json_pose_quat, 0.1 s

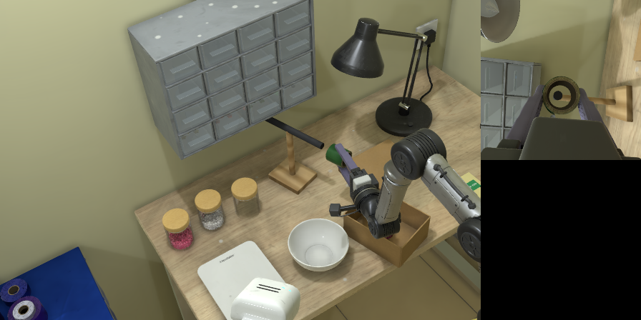R 572 -39 948, 98 -21 -2, -2 -2 -100, 45. Camera -313 610 2067, 65 -28 -71, -49 -86 -12
{"arm": {"position": [0.572, -0.039, 0.948], "rotation": [0.434, -0.453, 0.551, -0.551], "gripper": 0.045}}

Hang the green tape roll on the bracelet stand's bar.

{"arm": {"position": [0.575, -0.040, 0.948], "rotation": [0.442, -0.444, 0.551, -0.551], "gripper": 0.036}}
